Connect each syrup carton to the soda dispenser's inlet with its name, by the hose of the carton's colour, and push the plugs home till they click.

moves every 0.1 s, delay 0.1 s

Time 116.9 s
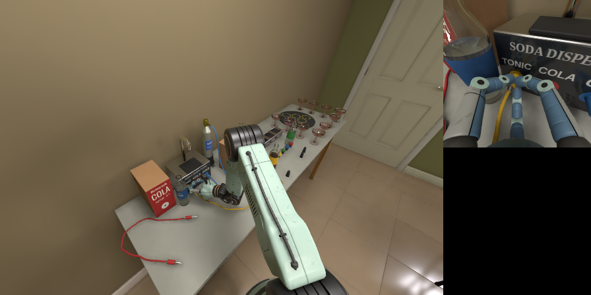C538 R462673395414531540551547572005t500487644i503502643m486508645e517568352 E462538

R500500500t500499500i501500500m499500500
Rt500497500i502501500m497501500
Ri502501499
hold
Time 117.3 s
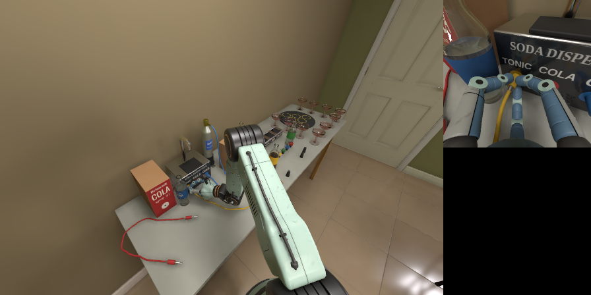C538 R462673395414531540551547572011t500484644i505503643m483510646e517568352 E462538

hold
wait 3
R506497499t500494501i511506502m496502500
R514494498t500492502i513507503m496502501
R523490497t500495502i512507503
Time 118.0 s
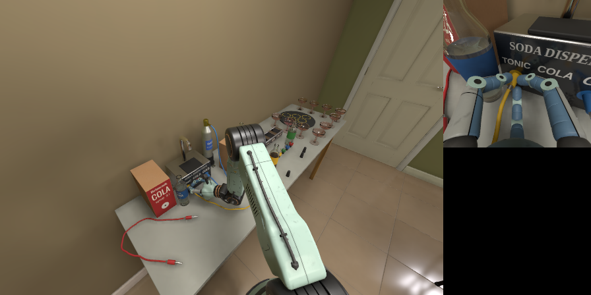C538 R464672394414531540551547572018t500481645i510505644m482510646e518568352 E462538

R529487495499501500500m499501501
R526485492495503497500t500500501i504503501
R518485489490506492500t500497500i504503500m498501500
R508485487484509488500m498501500
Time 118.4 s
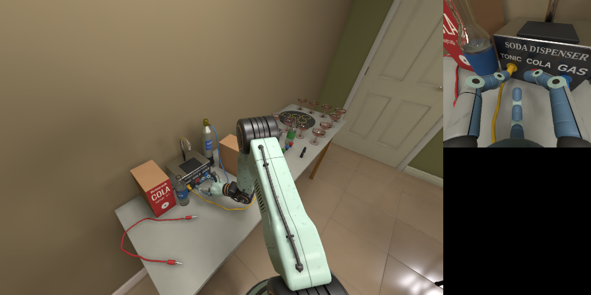C538 R474667391417536541555549568030t500477647i519511646m480512647e525560351 E462538

R502483485478510486500
R500480480476512484500
R500477475478515482500
R499474471481518482500
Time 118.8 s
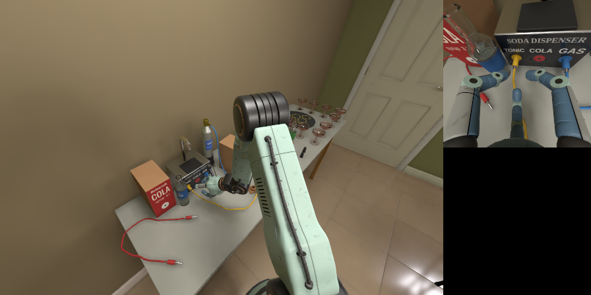C538 R477660384435565538576552540035t500474646i522513646m478513647e522539336 E462538

R498473469484519482500
R496474464488520483500
R494476458490519483500
R492486463493514486500
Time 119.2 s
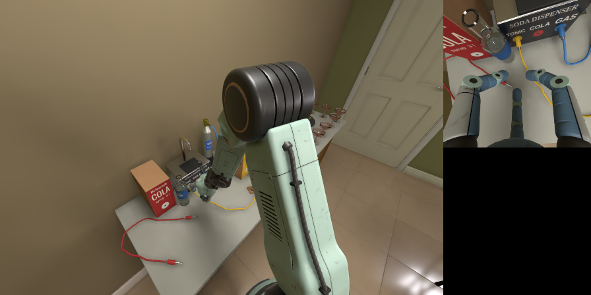C538 R477649368466587536594535505035t500474646i522513646m478513647e517519311 E462538

R491495479498509491500
R491501486499507493500
R492502486500506493500
R492501484500506493500
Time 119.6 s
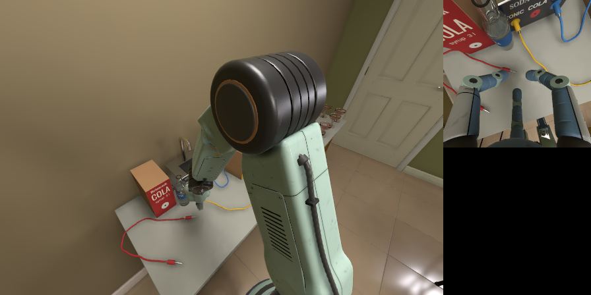C538 R474646359485592537597520490035t500474646i522513646m478513647e514515300 E462538

R491501483499507493500
R485507477500510489500
R477514470504513484500
R473517469509516481500
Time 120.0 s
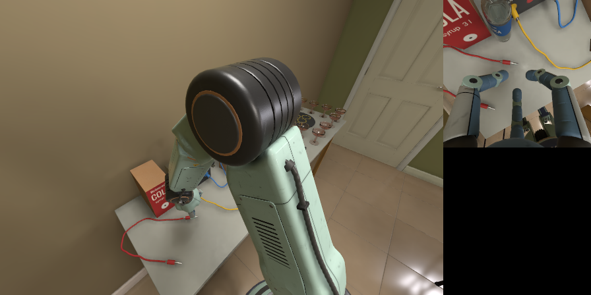C538 R469648350504592538597506477035t500474646i522513646m478513647e507516297 E462538

R476517473514518481500
R479516477515518483500
R479517477514517485500
R475520473507518486500
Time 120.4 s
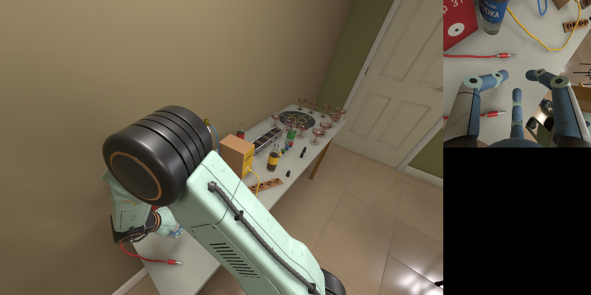C538 R460654339539577550587488452035t500474646i522513646m478513647e483530294 E462538

R470523468500521486500
R468525467495523487500
R469525467494523488500
R472523470494520490500
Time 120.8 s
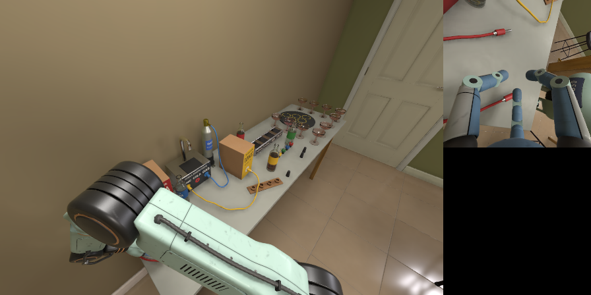C538 R448664324568566533562472427035t500474646i522513646m478513647e462553292 E462538

R476520474494517491500
R483514482496513494500
R489509490498509496500
R495503496
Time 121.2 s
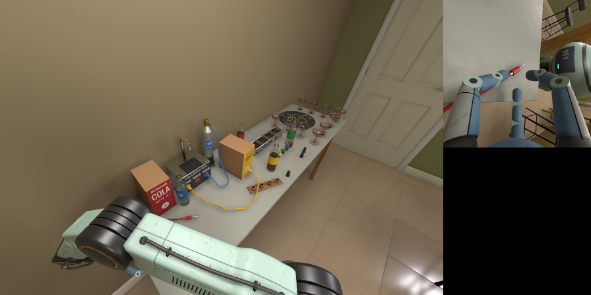C538 R439671312581558511540460418035t500474646i522513646m478513647e453576292 E462538

hold
hold
hold
hold
hold
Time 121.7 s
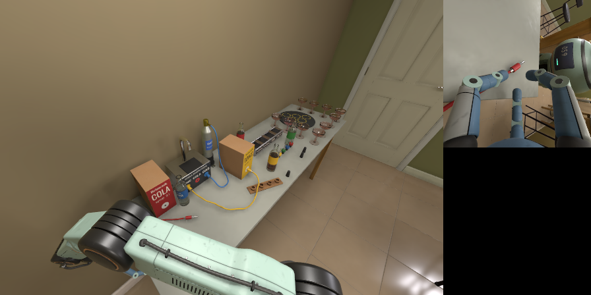C538 R438672312581557509538459417035t500474646i522513646m478513647e452579292 E462538

R501501500499495500500
R501502499499489500500
R502501499499486500500
R502501499498485500500
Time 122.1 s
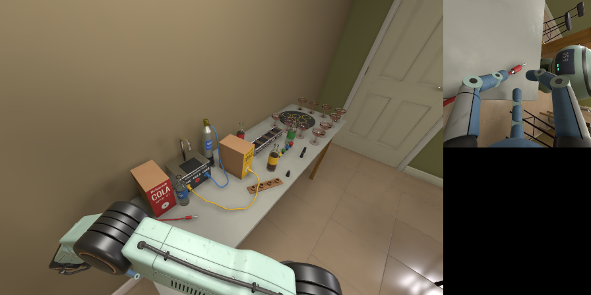C538 R438672312580558517547459422035t500474646i522513646m478513647e451578290 E462538

R503502499497481499500
R504502498497476498500
R505502497496473498500
R505502497494470497500
